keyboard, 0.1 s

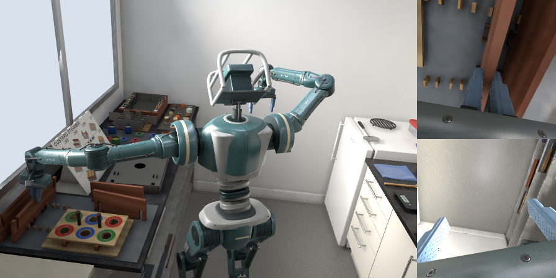R 317 670 1741, 0 100 0, -95 0 -31, 110. L -665 929 1235, -14 99 2, -98 -14 11, 11. Base. Camera 1838, 3 44 90, 100 -6 0

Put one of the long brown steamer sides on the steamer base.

L> r10 x11
